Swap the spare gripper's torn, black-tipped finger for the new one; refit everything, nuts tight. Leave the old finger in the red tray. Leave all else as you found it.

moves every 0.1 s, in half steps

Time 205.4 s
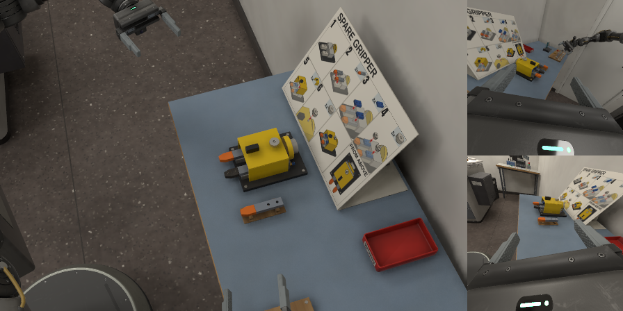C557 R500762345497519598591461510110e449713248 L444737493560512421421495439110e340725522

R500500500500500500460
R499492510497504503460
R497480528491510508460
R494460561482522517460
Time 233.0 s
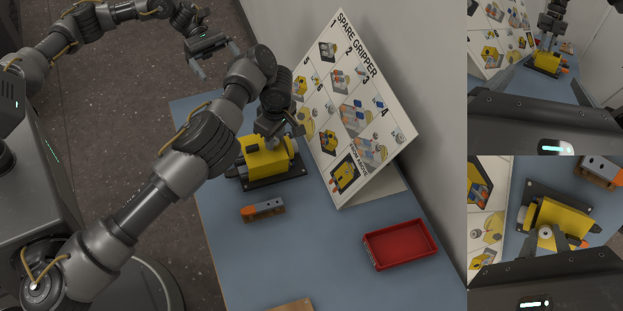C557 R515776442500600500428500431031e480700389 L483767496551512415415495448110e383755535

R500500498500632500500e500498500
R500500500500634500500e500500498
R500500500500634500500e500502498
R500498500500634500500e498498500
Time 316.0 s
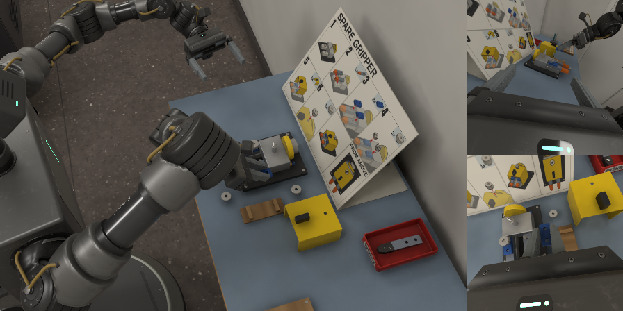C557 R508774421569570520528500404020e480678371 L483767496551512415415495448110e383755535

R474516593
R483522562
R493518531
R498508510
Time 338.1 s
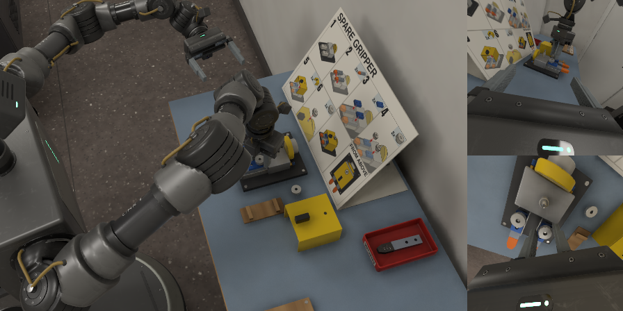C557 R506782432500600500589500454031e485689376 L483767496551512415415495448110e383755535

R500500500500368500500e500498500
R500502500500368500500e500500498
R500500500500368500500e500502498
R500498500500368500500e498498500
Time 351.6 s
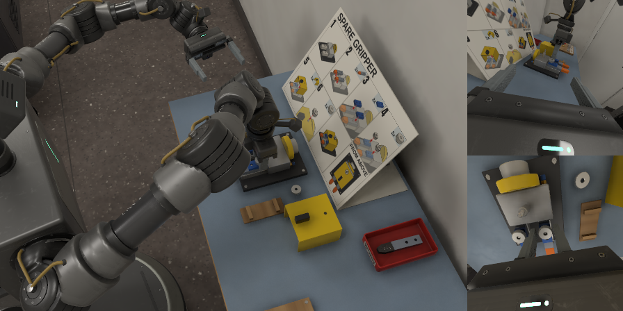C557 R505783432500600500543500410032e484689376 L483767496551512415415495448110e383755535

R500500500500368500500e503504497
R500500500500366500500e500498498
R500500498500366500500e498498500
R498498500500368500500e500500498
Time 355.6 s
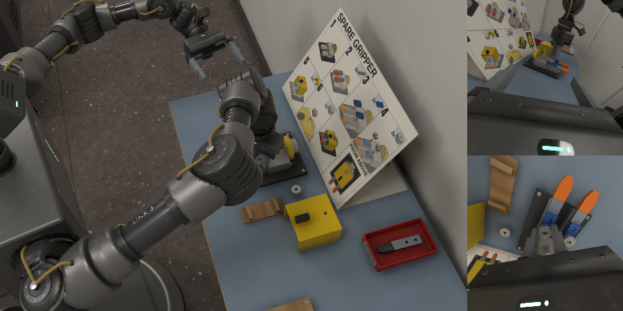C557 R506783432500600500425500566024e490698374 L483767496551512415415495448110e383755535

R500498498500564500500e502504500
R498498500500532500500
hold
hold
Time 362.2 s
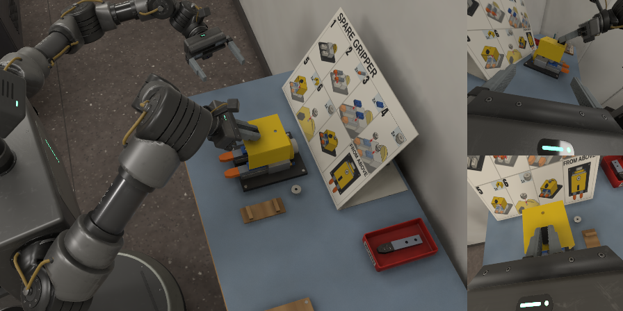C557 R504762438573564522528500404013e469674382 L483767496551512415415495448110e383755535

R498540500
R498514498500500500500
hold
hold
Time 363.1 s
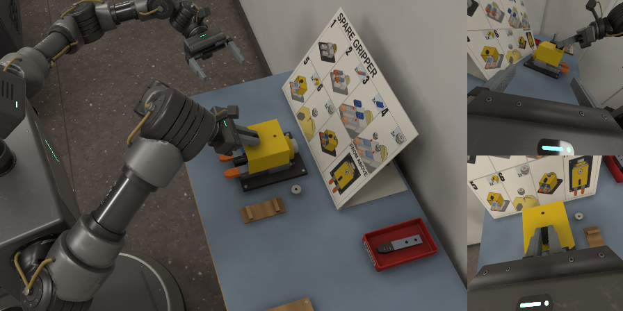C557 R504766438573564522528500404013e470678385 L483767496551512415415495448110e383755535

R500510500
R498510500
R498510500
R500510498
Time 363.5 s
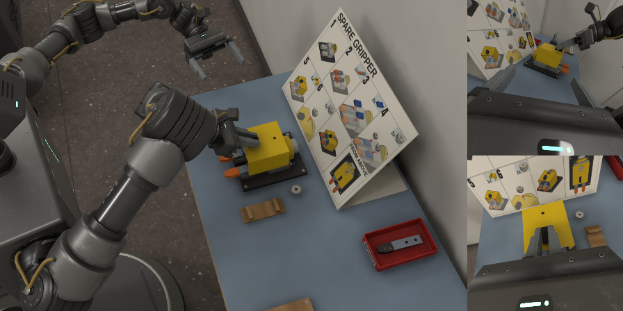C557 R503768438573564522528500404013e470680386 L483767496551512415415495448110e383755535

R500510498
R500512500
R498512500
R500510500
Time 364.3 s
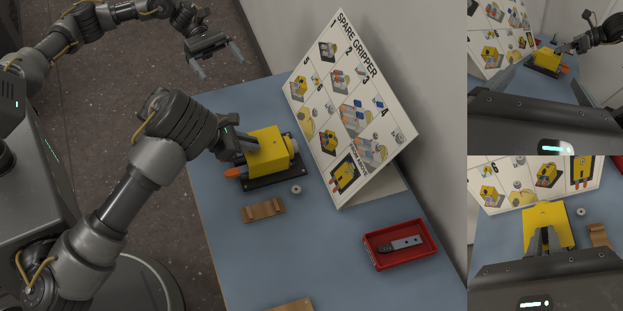C557 R504773438573564522528500404013e471682388 L483767496551512415415495448110e383755535

R498510498
R498510498
R500510498
R500512500
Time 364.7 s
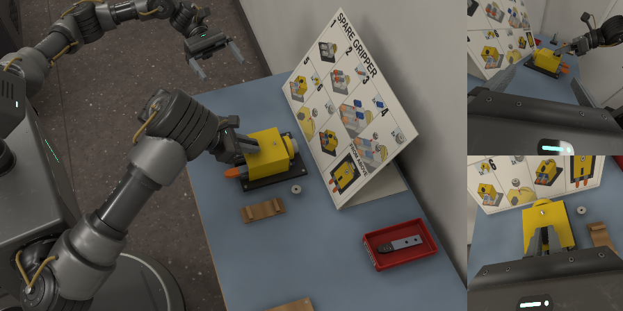C557 R504775438573564522528500404013e471684389 L483767496551512415415495448110e383755535

hold
hold
R500504500
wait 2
R500500500
hold
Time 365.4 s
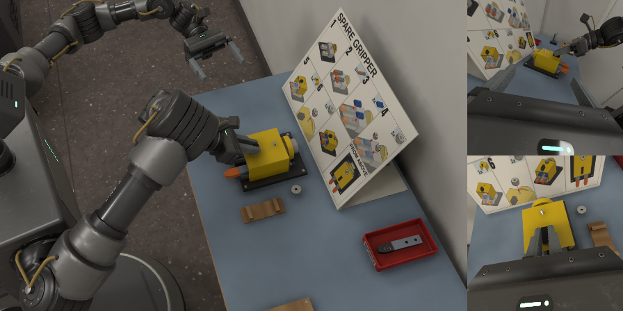C557 R504775438574564522528500404013e471684389 L483767496551512415415495448110e383755535

hold
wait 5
R500500500500500500519
hold
hold
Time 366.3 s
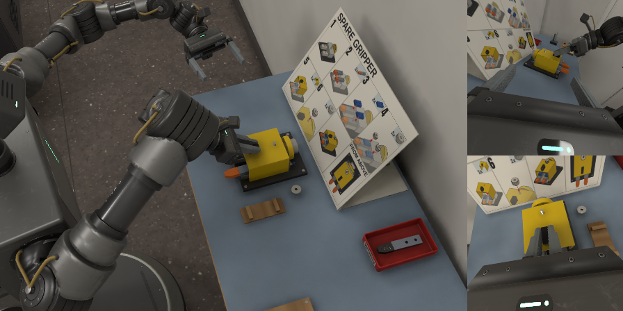C557 R504775438573564521528500404014e471684389 L483767496551512415415495448110e383755535

hold
hold
hold
R500494498
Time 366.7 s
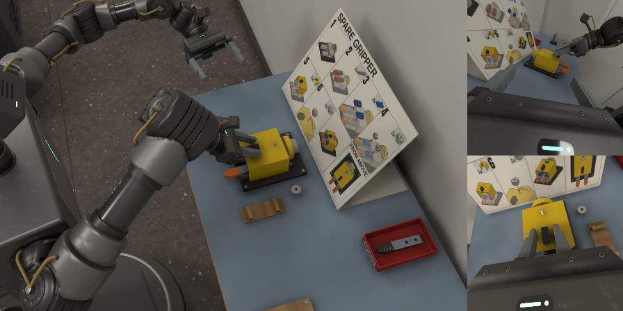C557 R504775438573564522528500404032e471684389 L483767496551512415415495448110e383755535

R500472498500500502500
R507450495496494507500
R524442483489474524500
R544448466481452541504
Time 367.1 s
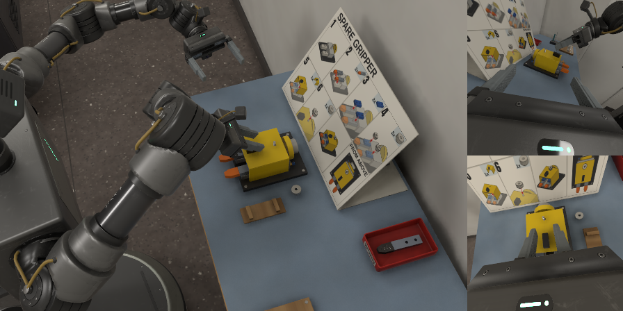C557 R506767437565572525537498407032e475678380 L483767496551512415415495448110e383755535

R557468455475438550500
R561488452470432553500e569508351
R558502451463430549500
R558508451458430544500
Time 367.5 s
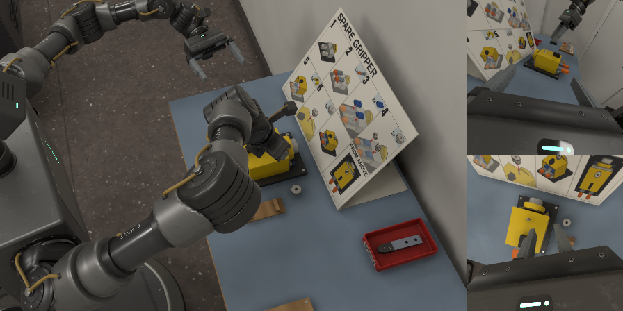C557 R517765427526593526573499432036e488678353 L484767495551512415415495448110e383755535

R559518445451430539500e508534541
R559538445450436532500e507558583
R544578458462452523503e517586583
R526610475477470513500e526598559
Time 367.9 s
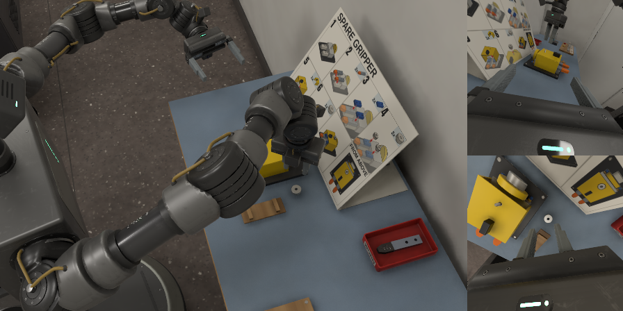C557 R527774418501600504593501464036e490688363 L483767496551512415415495448110e383755535

R509610486487486505500e524586530
R504582493494494501496
R498542498
R498516500500500498500
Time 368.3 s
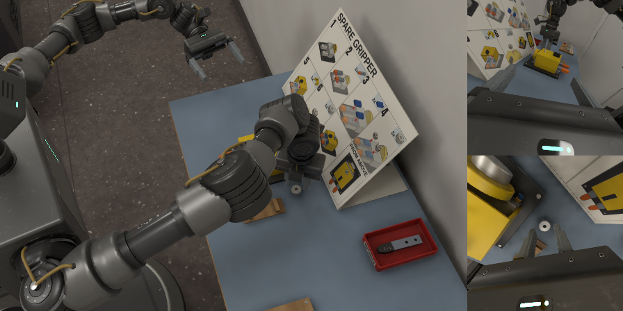C557 R528788417499600500595500468035e494700367 L483767496551512415415495448110e383755535

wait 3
R500500500
hold
hold
R500518500
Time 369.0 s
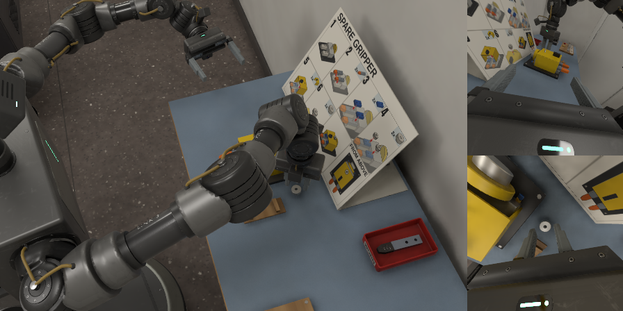C557 R528788417500600500595500468035e494700367 L483767496551512415415495448110e383755535

R500534500
R500542500
R500534500
hold
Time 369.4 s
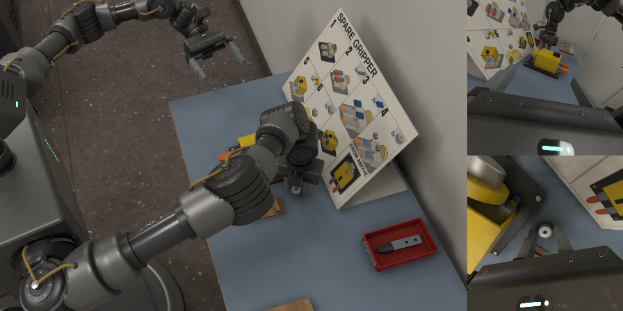C557 R528795417500600500595500468035e495705367 L483767496551512415415495448110e383755535

R498508500
hold
R500500500500500500465
hold
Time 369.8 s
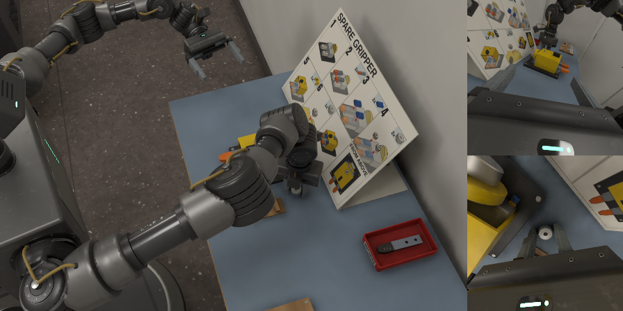C557 R528796417500600500595500468035e495705367 L483767496551512415415495448110e383755535

hold
hold
hold
hold
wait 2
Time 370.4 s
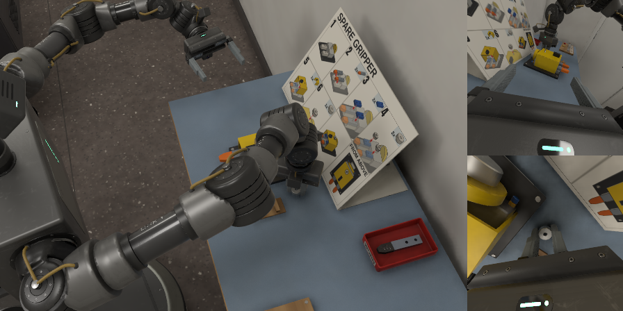C557 R528796417500600500595500468024e495705367 L483767496551512415415495448110e383755535

R500470498
R498438500
R497396505500494500500
R491378514500482500500
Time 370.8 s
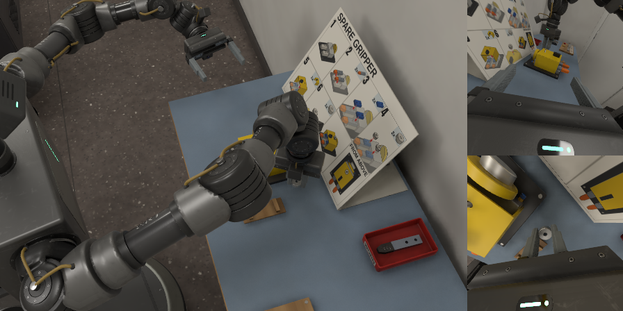C557 R528783418500600500595500470024e493699367 L483767495551512415415495448110e383755535

R476390544500442500500
R459428575498404500500
R449468595498380500500e442488588
R450492598500380500500e449510583
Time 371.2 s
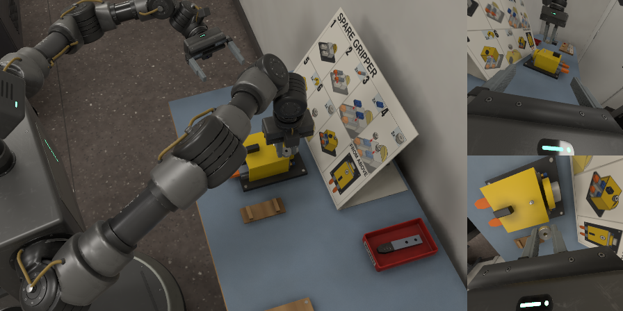C557 R520770432500600500595500532024e483689378 L483767496551512415415495448110e383755535

R459510577500400500500
R472516553500428500500
R486512528502460500500
R494506511
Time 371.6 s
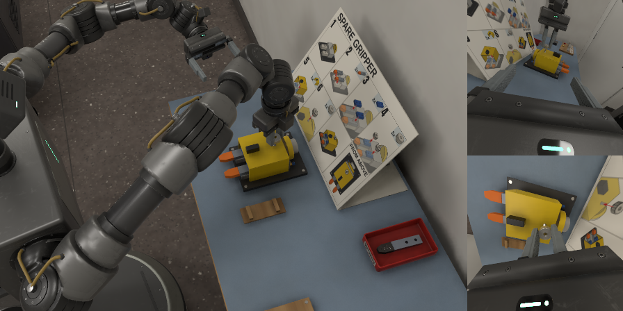C557 R515772442500600500572500569024e477692388 L483767496551512415415495448110e383755535

hold
hold
hold
R498500500
R496502501
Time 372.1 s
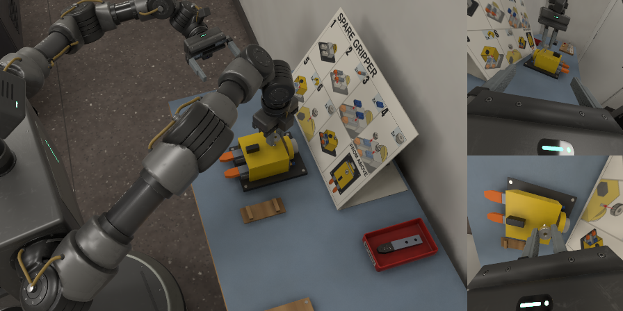C557 R515772442500600500572500569024e477692388 L483767496551512415415495448110e383755535

R496506501
R496508499
R498508500
R500508500
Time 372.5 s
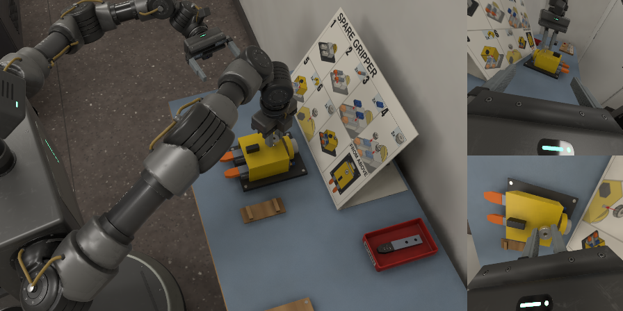C557 R514774442500600500572500569024e477692388 L483767496551512415415495448110e383755535

R500510500
R500510500
R500510500
R500508500
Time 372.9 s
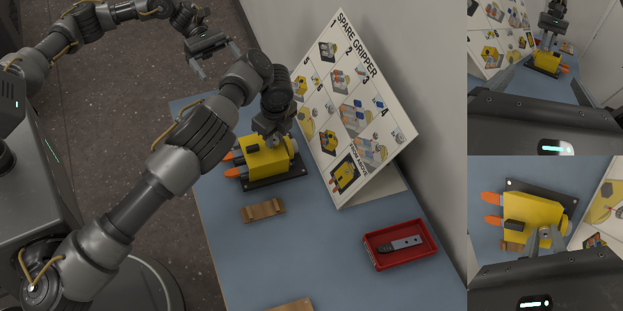C557 R515776442500600500572500569024e478693388 L483767496551512415415495448110e383755535

R500508500
hold
hold
hold
R500500500
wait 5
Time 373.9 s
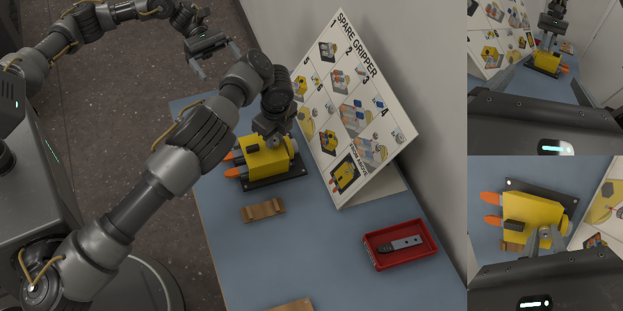C557 R515776442500600500572500569024e478694388 L483767496551512415415495448110e383755535

R500500500500548500500e507520506
R500500500500598500500
R500500500500630500500
R498500500500632500500e505522505
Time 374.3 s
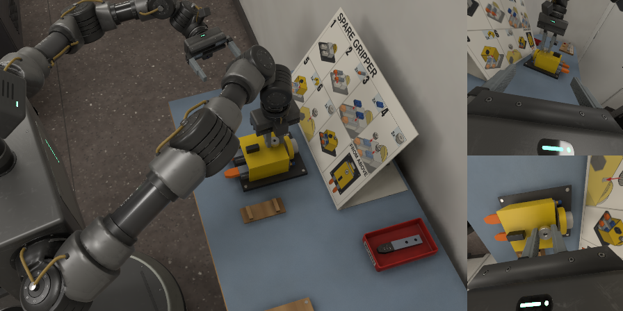C557 R515776442500600500597500525024e479698389 L483767496551512415415495448110e383755535

R498500500500634500500e501510504
R498500500500634500500e500502500
R496500499500634500500e500500500
R496500499500632500500e500500502
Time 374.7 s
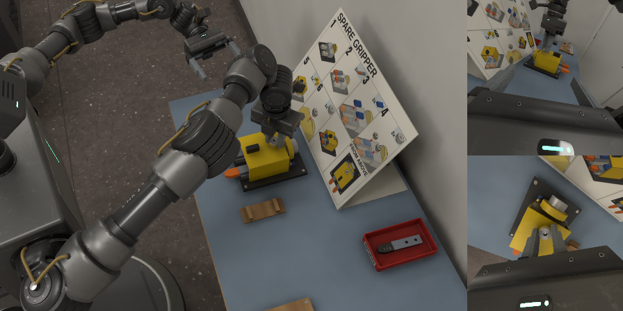C557 R515776442500600500581500442024e480699389 L484767496551512415415495448110e383755535

R496500499500634500500e500500500
R496502499500632500500e502504500
R496502499500632500500e500500500
R496502501500632502500e498496500
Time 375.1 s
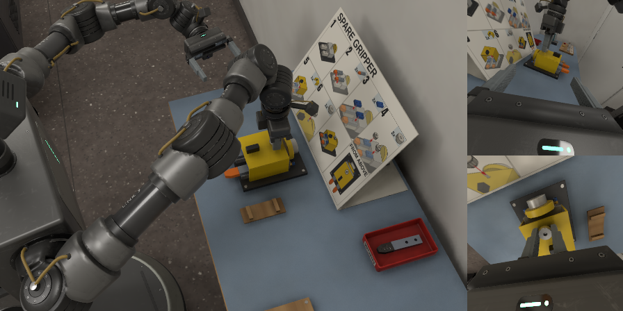C557 R515776442500600500507500400024e480699389 L483767496551512415415495448110e383755535

R496502501500632502500
R496502501500634500500e500500500
R495502503500632500500e500502500
R495502503502632500500e502498498
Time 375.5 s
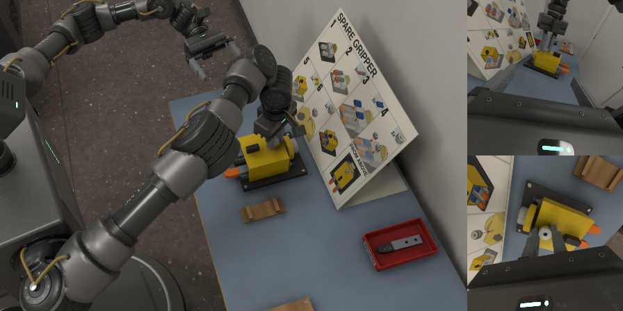C557 R515776441500600500427500431024e480699389 L483767495551512415415495448110e383755535

R497502503502632500500e502502500
R497502503502634500500e502502500
R499502504502632500500e500498502
R499502504502632500500e502502500
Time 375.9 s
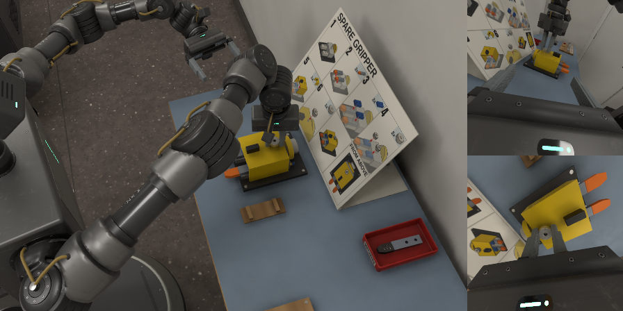C557 R515776441500600500401500512024e480700389 L483767495551512415415495448110e383755535

R499502504500632500500e500502498
R501502504500634500500e500502500
R501502504500632498500
R502502502500626498500e503514503
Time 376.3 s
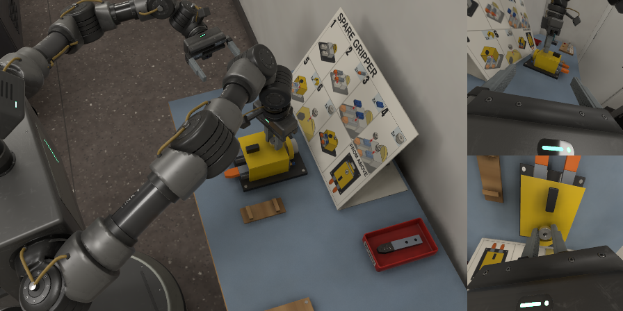C557 R515776441500600500446500584024e480700390 L483766495551512415415496448110e383755535

R503502503500584500500
hold
hold
hold
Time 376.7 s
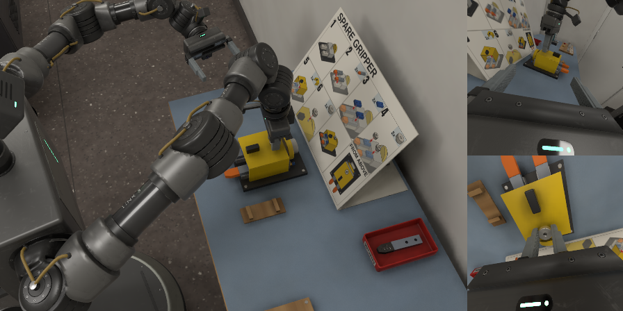C557 R514776441499600500480500598024e480702391 L483767495551512415415495448110e383755535

R502500500500500500500
hold
hold
hold
R502502500500498500515
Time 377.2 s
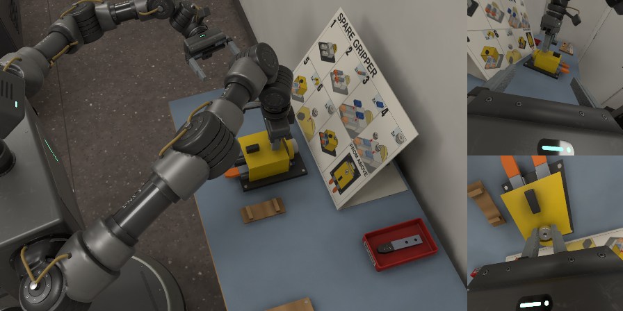C557 R514776441499600500480500598024e480702390 L483767496551512415415495448110e383755535

R502502500500498500508
hold
hold
R500500500500498500500
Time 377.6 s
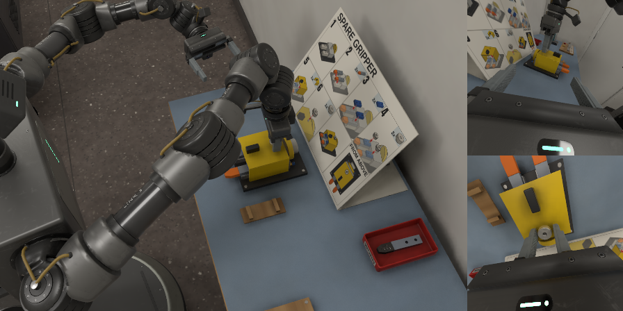C557 R515777442499600500480500598032e480702390 L483767496551512415415495448110e383755535

R500498500500462498500
R500498500500414498500
R502500500500380498500
R500500500500368500500
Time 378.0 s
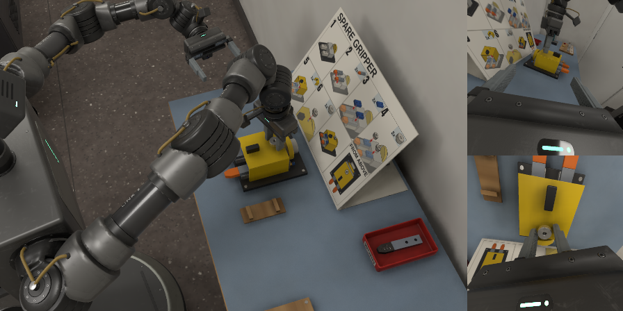C557 R515777442500600500430500572032e480699389 L483767496551512415415495448110e383755535

R500500498500368500500
R500500498500368500500e497482495
R500500498500368500500e498492498
R500500500500368500500e500500500
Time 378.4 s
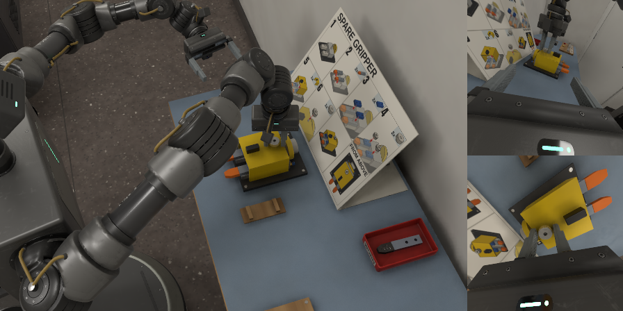C557 R515777441500600500400500492032e479696388 L483767496551512415415495448110e383755535

R500498500500366500500e500500500
R500498500500366500500e500498500
R500500500500368500500e500500502
R500500500500368500500e498498502
